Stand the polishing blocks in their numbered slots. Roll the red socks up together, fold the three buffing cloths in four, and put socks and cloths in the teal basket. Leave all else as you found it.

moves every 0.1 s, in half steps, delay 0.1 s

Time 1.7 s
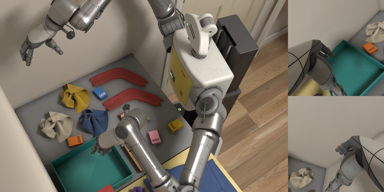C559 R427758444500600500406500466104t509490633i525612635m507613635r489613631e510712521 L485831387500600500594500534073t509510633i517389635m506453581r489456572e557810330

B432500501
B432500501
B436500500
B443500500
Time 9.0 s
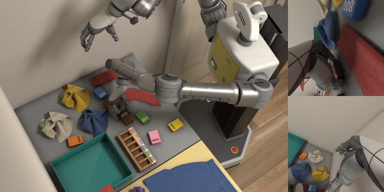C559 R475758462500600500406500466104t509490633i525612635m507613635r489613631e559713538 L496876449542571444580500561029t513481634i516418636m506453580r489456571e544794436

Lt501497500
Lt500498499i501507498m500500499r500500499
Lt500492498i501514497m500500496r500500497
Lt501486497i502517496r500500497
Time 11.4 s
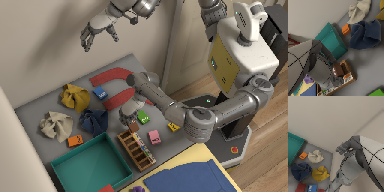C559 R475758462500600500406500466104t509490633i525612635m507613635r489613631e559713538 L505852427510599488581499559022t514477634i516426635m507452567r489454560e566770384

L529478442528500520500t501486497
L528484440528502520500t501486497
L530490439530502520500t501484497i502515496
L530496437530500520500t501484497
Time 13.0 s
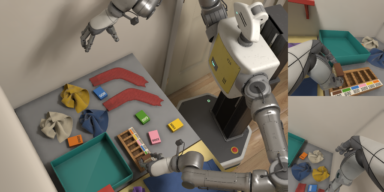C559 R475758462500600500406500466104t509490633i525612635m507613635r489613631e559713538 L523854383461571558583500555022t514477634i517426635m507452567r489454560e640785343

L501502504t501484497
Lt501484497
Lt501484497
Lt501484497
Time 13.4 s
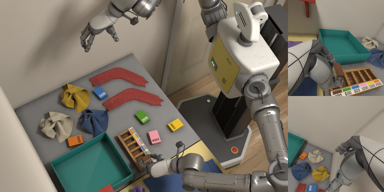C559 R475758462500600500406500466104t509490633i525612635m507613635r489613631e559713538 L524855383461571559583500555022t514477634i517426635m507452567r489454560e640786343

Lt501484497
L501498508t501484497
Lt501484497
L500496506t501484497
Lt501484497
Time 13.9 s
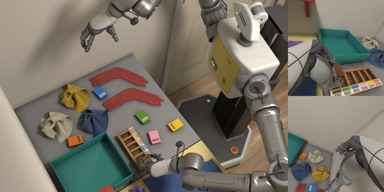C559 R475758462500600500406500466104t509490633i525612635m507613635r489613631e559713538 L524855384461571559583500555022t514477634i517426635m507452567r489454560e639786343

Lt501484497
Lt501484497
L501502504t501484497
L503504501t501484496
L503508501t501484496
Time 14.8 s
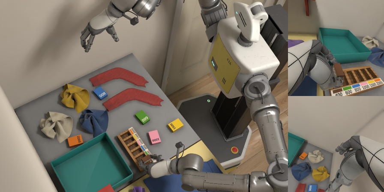C559 R475758462500600500406500466104t509490633i525612635m507613635r489613631e559713538 L524858383461571559583500555022t514477634i517426635m507452567r489454560e639787343

L501510504t501484497
L501510504t501484497
L501510504t501484497
L501510502t501484497
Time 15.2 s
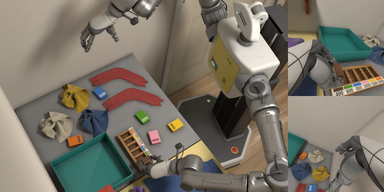C559 R475759462500600500406500466104t509490633i525612635m507613635r489613631e559712538 L524860383461571559583500555022t514477634i517426635m507452567r489454560e638788343

L501510504t501484497
L501510504t501484497
L501510504t501484497
L501508504t501484497
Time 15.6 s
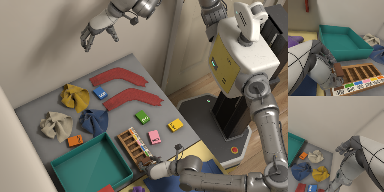C559 R475758462500600500406500466104t509490633i525612635m507613635r489613631e559712538 L524863383461571559583499555022t514477634i517426635m507452567r489454560e637789342

L501498504t501484496
Lt501484497
Lt500484497
Lt501484497
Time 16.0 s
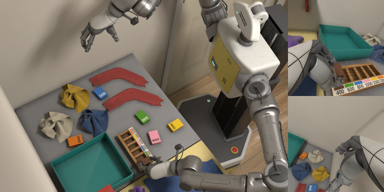C559 R475758462500600500406500466104t509490633i525612635m507613635r489613631e559712538 L524863384461571559583500555022t514477634i517426635m507452567r489454560e637789342

Lt501484497
Lt501484497
Lt501487497i501512497
Lt500495499i500505499
Lt500501500i500499500
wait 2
Lt500501500i501500500
Lt500502500i500498500
Lt499505500i500492500m500501503r500501503
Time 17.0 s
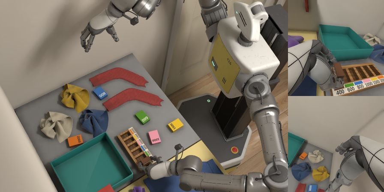C559 R475758462500600500406500466104t509490633i525612635m507613635r489613631e559712538 L523863384461571559583500555027t513481634i517423636m507452567r489454560e637789342

Lt498509500i499487500m500502507r500502506
Lt499507500i499490500m500502508r500503507
Lt499503500i499496500m500500507r500502507
Lt500499500m500499506r500500505
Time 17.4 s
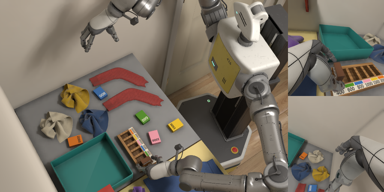C559 R475758462500600500406500466104t509490633i525612635m507613635r489613631e559712538 L523863384461571559583500555040t512488634i516411636m507454575r489457567e637790342

hold
Lr500500502
hold
hold
L504476501499496496500
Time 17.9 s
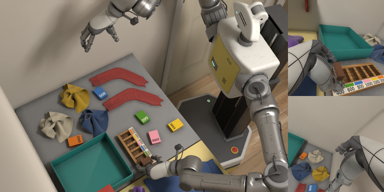C559 R475758462500600500406500466104t509490633i525612635m507613635r489613631e559712538 L523863384461571559583500555039t512487634i516411636m507453580r489457571e637790342

L508452497499494492500
L511434502497490486500
L515432514496486480500
L516448522495482474500
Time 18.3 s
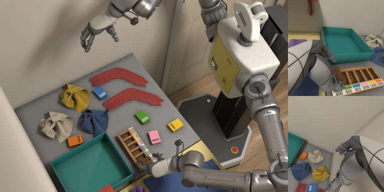C559 R475758462500600500406500466104t509490633i525612635m507613635r489613631e559712538 L525854383463574556580494560039t512487634i516411636m507453580r489457571e640785343

L515470527495480472500
L515484531494478470500
L516488535494478468500
L517490539494478468500
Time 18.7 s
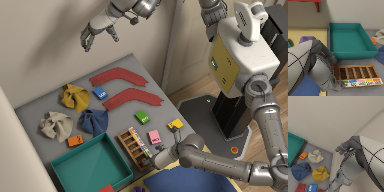C559 R475758462500600500406500466104t509490633i525612635m507613635r489613631e559712538 L529848388470582549568482571039t512487634i516411636m507453580r489457571e637780344

L517492539494478468500
L517492539492478471500e429480515
L517492539492478469500
L517494539494478468500
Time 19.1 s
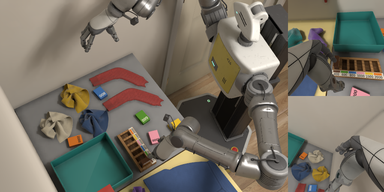C559 R475758462500600500406500466104t509490633i525612635m507613635r489613631e559712538 L533847394481589541551473582039t512487634i516411636m507453580r489457571e626777346

L517494539494478468500
L517494539494478468500
L517494539494478468500
L517496539494478470500
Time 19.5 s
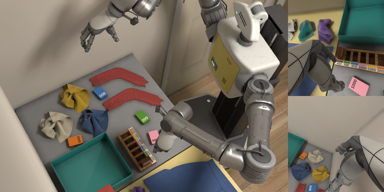C559 R475758462500600500406500466104t509490633i525612635m507613635r489613631e559712538 L537846401494593535530468590039t512487634i516411636m507453580r489457571e613773350

L517500537494478470500t500501500i500499500
L517504537494478468500
L517508537494478468500
L519514538494478470500
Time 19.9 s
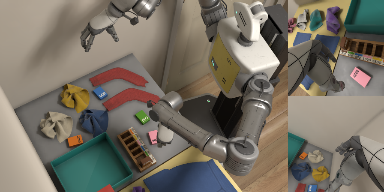C559 R475758462500600500406500466104t509490633i525612635m507613635r489613631e559712538 L541846408509595531509468594040t512488634i516411636m507453580r489457571e599772356

L522520539494478470500
L521524537496478470500
L521526537496478470500e442518534
L520526535494478470500e445510537
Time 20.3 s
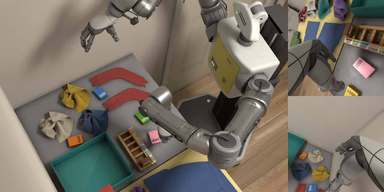C559 R475758462500600500406500466104t509490633i525612635m507613635r489613631e559712538 L545850415524592531487472595040t512488634i516411636m507453580r489457571e586774362

L522526535494480470500e448506541
L520526535494480470500e451514537
L520528535494478470500e452516539
L522528535494478470500e456514538
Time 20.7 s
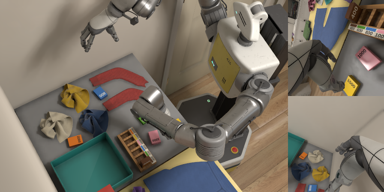C559 R475758462500600500406500466104t509490633i525612635m507613635r489613631e559712538 L550856422538587531468481593040t512488634i516411636m507453580r489457571e576776370

L522528535495478472500e461520534
L522526535497478472500e463524534
L522526533495478472500e463524536
L517520526497482478500e473522526
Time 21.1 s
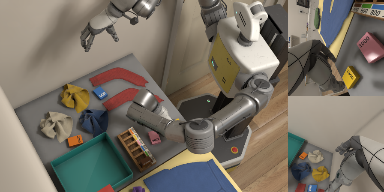C559 R475758462500600500406500466104t509490633i525612635m507613635r489613631e559712538 L555862429550579535450493586040t512488634i516411636m507453580r489457571e568780378

L513516519497488484500e480524517
L508508510499494492500e490516508
hold
hold
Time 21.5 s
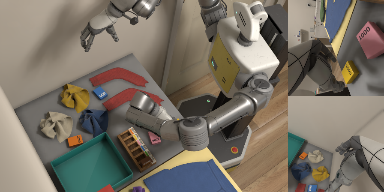C559 R475759462500600500406500466104t509490633i525612635m507613635r489613631e559712538 L557865432555574538444500583040t512488634i516411636m507453580r489457571e564783382

hold
hold
L502498499
L503498497
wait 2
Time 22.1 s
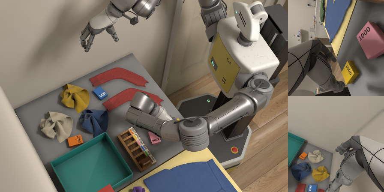C559 R475758462500600500406500466104t509490633i525612635m507613635r489613631e559712538 L557864432555574538444500583040t512488634i516411636m507453580r489457571e564783381

hold
hold
L501504502
L501508502
L501512502
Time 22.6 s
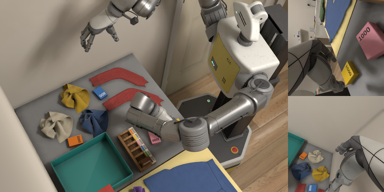C559 R475758462500600500406500466104t509490633i525612635m507613635r489613631e559712538 L557865432555574538444500583040t512488634i516411636m507453580r489457571e564783381

L501510502
L501510502
L501510502500498500500
L501510502
